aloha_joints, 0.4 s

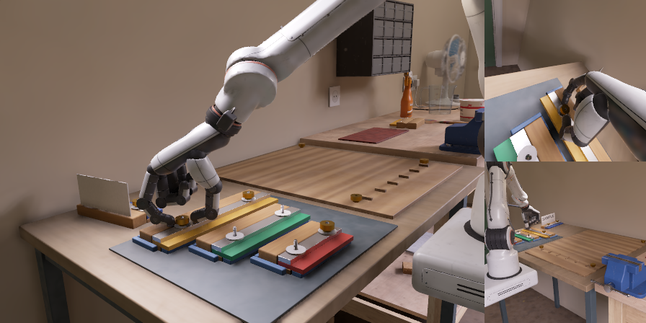R joints -45 14 111 -33 24 31, 524 426 31, -1 0 -100, 87 50 -1, 11, tips 16 43 154, 34 88 156, 9 63 99, -14 59 88, -31 58 79. Torso joints 435. Camera -37 858 317, 67 -71 -24, -73 -68 -4
[-0.785, 0.237, 1.939, -0.577, 0.421, 0.548, 0.08, 0.016, 0.043, 0.154, 0.034, 0.088, 0.156, 0.009, 0.063, 0.099, -0.014, 0.059, 0.088, -0.031, 0.058, 0.079, 0.435]

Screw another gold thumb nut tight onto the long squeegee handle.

[-0.785, 0.237, 1.939, -0.579, 0.421, 0.550, 0.00, 0.013, 0.056, 0.153, 0.037, 0.076, 0.154, 0.009, 0.064, 0.098, -0.014, 0.059, 0.088, -0.030, 0.058, 0.079, 0.435]
